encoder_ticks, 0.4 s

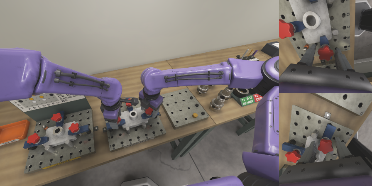R joints 113 39 65 115 -52 -88 -35, 437 -115 78, 0 0 -100, -77 -64 0, 58. L joints 151 -8 30 112 -1 -46 127, 415 44 78, 0 0 -100, -96 27 0, 58. Torso joints 700. Base. Camera 127 -13 588, 64 -11 -76, -17 -99 0
3329,2497,2792,3352,1454,1047,1655,58,3765,1952,2393,3322,2041,1527,3490,58,700,0,0,2048

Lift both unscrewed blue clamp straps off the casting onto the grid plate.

3361,2533,2731,3364,1445,1129,1944,58,3781,1952,2344,3366,2125,1603,3607,58,702,0,0,2048
